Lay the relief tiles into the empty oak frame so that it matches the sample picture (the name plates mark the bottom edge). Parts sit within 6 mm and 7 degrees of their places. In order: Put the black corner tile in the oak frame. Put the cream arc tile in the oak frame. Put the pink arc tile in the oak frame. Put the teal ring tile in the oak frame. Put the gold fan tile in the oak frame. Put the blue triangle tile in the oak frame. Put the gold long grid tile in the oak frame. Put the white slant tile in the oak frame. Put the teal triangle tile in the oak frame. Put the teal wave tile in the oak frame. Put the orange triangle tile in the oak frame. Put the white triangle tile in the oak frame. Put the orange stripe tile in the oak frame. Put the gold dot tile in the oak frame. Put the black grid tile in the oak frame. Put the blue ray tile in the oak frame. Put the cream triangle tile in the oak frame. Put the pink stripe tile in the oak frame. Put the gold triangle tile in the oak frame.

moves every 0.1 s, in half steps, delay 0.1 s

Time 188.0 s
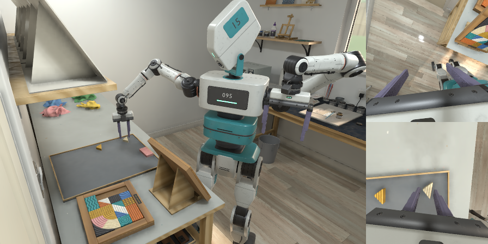C524 R403694614500600500594500535044e458580637 L595608459500600500410500544128e663545490

R498512499
R500506500
hold
hold
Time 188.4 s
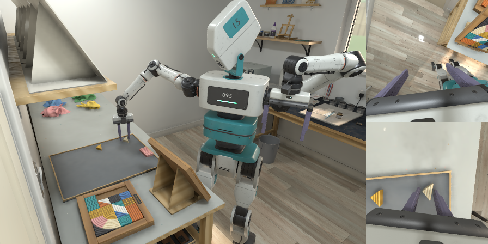C524 R403696614500600500594500535044e456581636 L595608459500600500410500544128e663545490

R500498500500500500477
hold
R500500500
hold
hold
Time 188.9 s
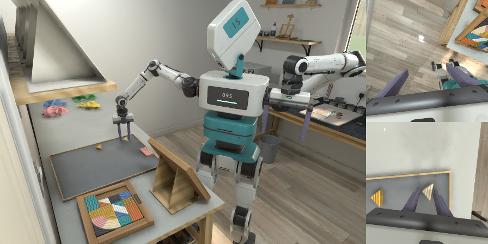C524 R403696614500600500594500535034e456581636 L595608459500600500410500544128e663545490

hold
hold
hold
R500476500
R502454496500498500500
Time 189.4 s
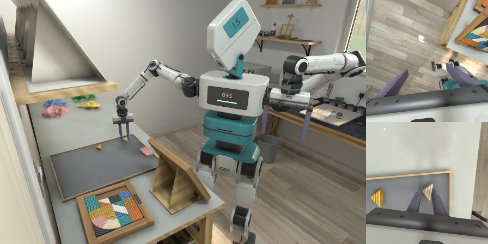C524 R403696614500600500594500535031e456581636 L595608459500600500410500544128e663545490

R508450477500488500500e517486512
R511458450500474500500e508494506
R516476420501456498500e491500491
R522494396501442498500e476510481
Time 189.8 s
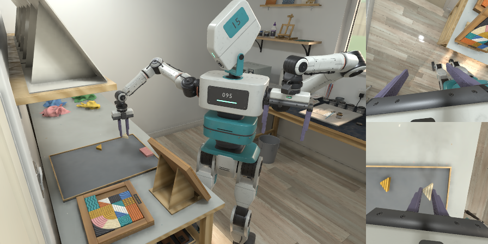C524 R405686606500600500588500548031e460578638 L595608459500600500410500544128e663545490

R525500384500436500500e466518472
R526500382500436500500e464522469
R526500382500436500500e461530465
R526502382498436499500
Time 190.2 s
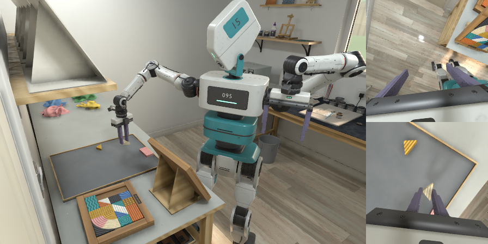C524 R410685581500600501554499584031e453581633 L595608459500600500410500544128e663545490

R525502384498436499500
R525500384498436499500
R526500382498438499500
R526500382500438500500
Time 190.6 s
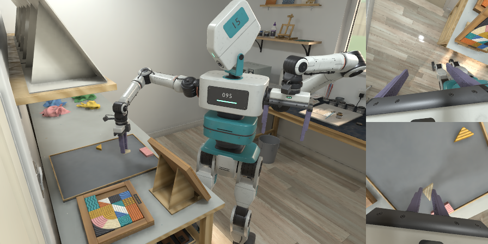C524 R416685554500600500507500600031e443590621 L595608459500600500410500544128e663545490

R523500383499436502500
R523500383497436501500
R525500384498436499500
R526500382500436500500
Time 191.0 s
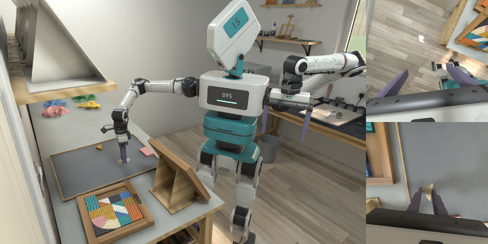C524 R421685528501600500459500591031e435601603 L595608459500600500410500544128e663545490

R526502382499436502500e491534391
R525500384499438502500e499524393
R523500388497440501500e507518396
R522500396497442501500
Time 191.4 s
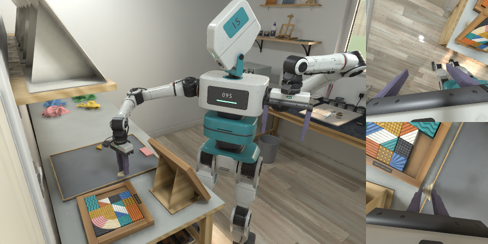C524 R427686502501600501421500561031e433610579 L595608459500600500410500544128e663545490

R519502412497452501500
R515504432499462502500
R509506454499474502500
R506506472498484499500
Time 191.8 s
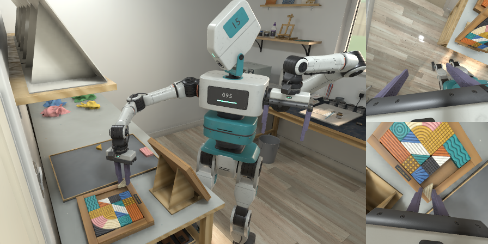C524 R431686484500600501405500530031e437612560 L595608459500600500410500544128e663545490

R502506486498492499500
R501506494
hold
R500502500
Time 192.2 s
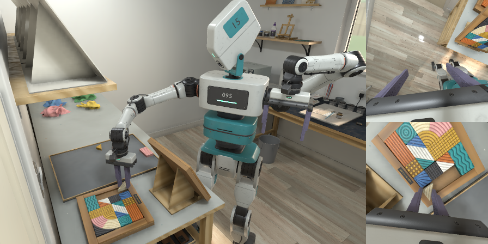C524 R431688481500600500403500525031e438613556 L595608459500600500410500544128e663545490

hold
hold
R500506500500498500500
R500514500
R503514499
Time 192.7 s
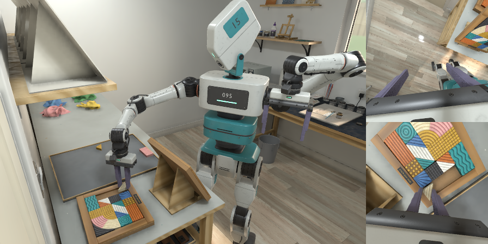C524 R431689481500600500403500525031e438613556 L595608459500600500410500544128e663545490

R503510497
R503508497
R503508499500500500510
R500506500500500500506
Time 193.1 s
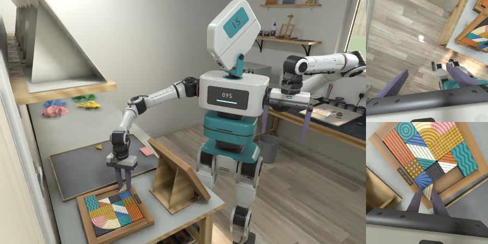C524 R432691481500600500403500525031e439614555 L595608459500600500410500544128e663545490

R500502500
hold
hold
hold
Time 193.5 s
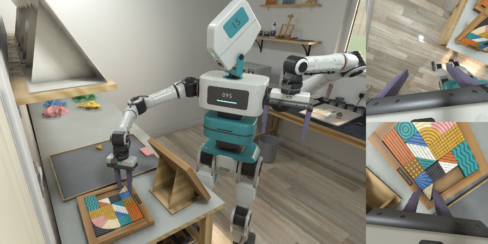C524 R432692481500600500403500525037e439615555 L595608459500600500410500544128e663545490

hold
hold
R503488523500496500522
R502478549500490500500
R484484572500482500500
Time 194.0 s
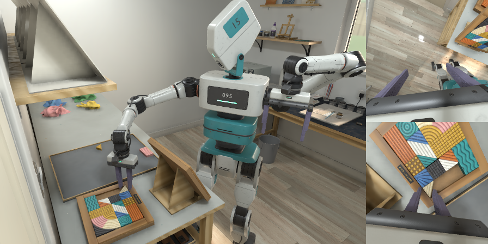C524 R432690484500600500403500522037e438614557 L595608459500600500410500544128e663545490

R461496583500478500500
R440502587501476498500
R428500584503476499500
R426500588503476499500
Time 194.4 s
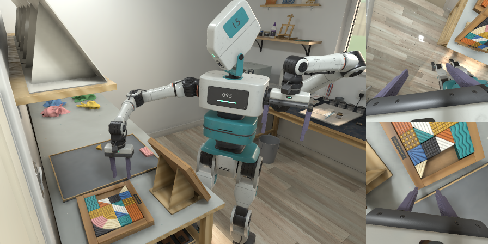C524 R422689503500600500400500505059e434611574 L595608459500600500410500544128e663545490

R431500592500476500500
R436500594500476500500
R448500597500476500500
R485500598500476500500
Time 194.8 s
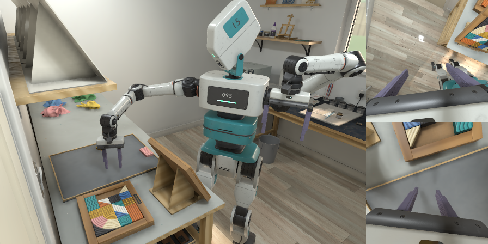C524 R408689523500600500401500487059e433607590 L595608459500600500410500544128e663545490

R526500599502476501500
R552500600502476501500
R563498595501476498500
R569500592501476498500
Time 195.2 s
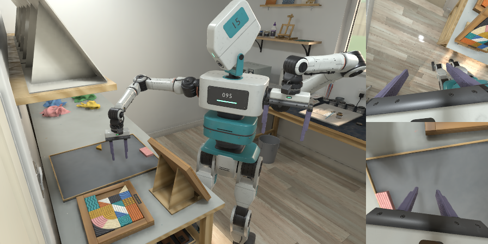C524 R414688545499600500405499468059e437598610 L595608459500600500410500544128e663545490

R572500589501476498500e544448574
R577500584501476498500e547452567
R579500579501476498500e550454559
R572502565501480498500
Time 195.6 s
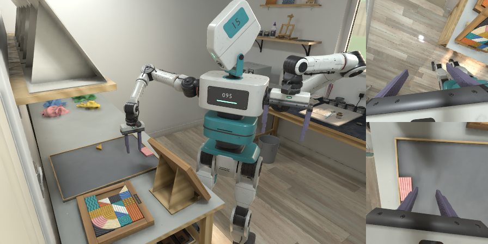C524 R433688567499600500414499449059e450583630 L595608459500600500410500544128e663545490

R561504551501484498500
R544508535501488498500
R528512521501494498500
R515512511501496498500
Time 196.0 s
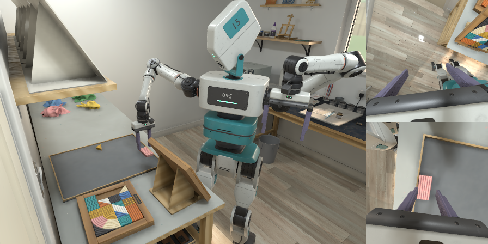C524 R442689575499600500419500441059e455578634 L595608459500600500410500544128e663545490

R505510502
R502508501
hold
hold
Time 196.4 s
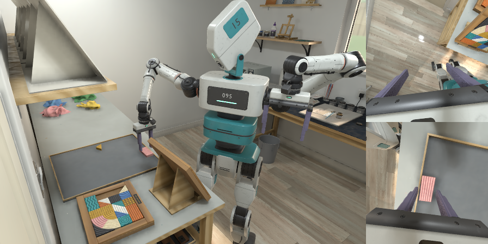C524 R444691576500600500420500440059e455578634 L595608459500600500410500544128e663545490

R500500500
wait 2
R501516498
R501528498
R500524500
R500514500
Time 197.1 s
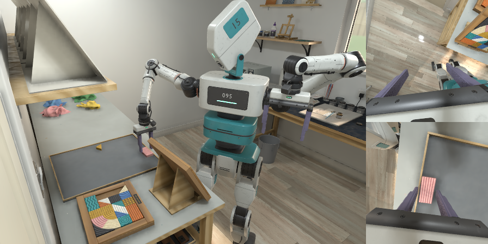C524 R444695575500600500420500440059e453579632 L595608459500600500410500544128e663545490

hold
hold
R500500500500500500477
hold
hold
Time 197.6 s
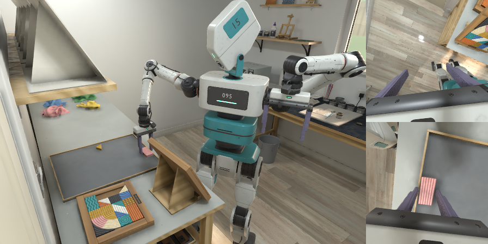C524 R444697575500600500420500440059e452580631 L595608459500600500410500544128e663545490

hold
hold
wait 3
R500476500
R499454497500502500500
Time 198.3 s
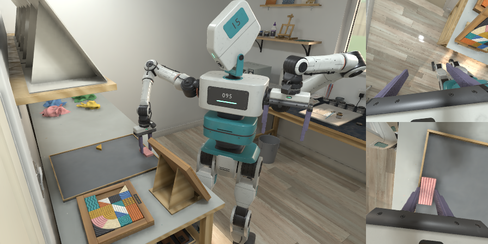C524 R444696575500600500420501440046e453579632 L595608459500600500410500544128e663545490

R494450478500512500500
R486460452500522500500e487522494
R475478423500536500500
R467494402500548500500
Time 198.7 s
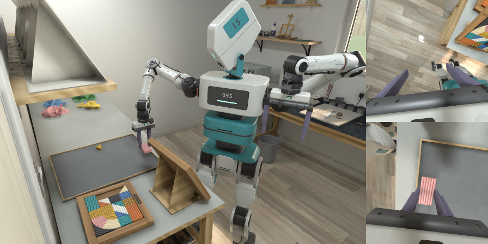C524 R442687570500600500415500448046e453580633 L595608459500600500410500544128e663545490

R467500391500552500500
R466500389499552502500
R464500388499552502500
R464500388499552502500
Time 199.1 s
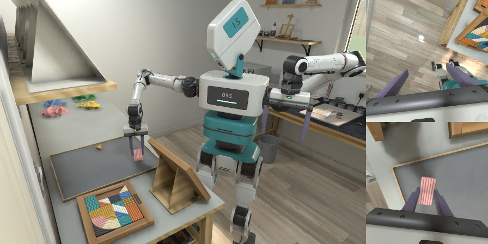C524 R435686547501600501401501484046e440593617 L595608459500600500410500544128e663545490

R466500389499554502500
R464498388499554502500
R464498388499552502500e487534400
R464500388498552504500e494524395
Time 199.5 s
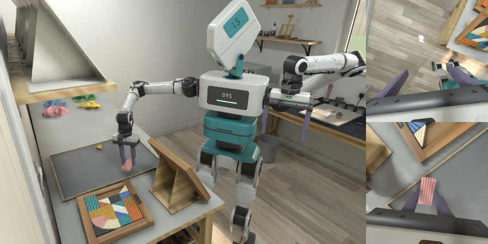C524 R427686522501600501403501525046e434606595 L595608459500600500410500544128e663545490

R463500390498552504500
R465500391499552502500
R465500395499552502500
R466500400498548504500
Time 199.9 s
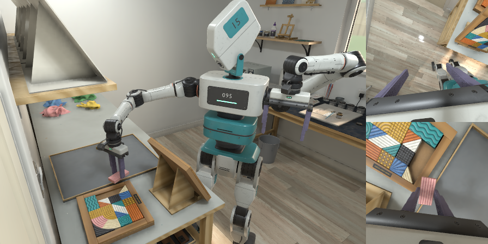C524 R420686497501600501421500561046e434611570 L595608459500600500410500544128e663545490

R471502417498540504500
R476504435498530504500
R480506456498520504500
R486506472498512504500
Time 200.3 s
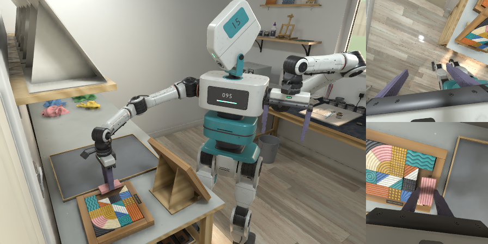C524 R414686479501600501444500583046e442612547 L595608459500600500410500544128e663545490

R490506487498506504500
R495506496499502502500
hold
hold
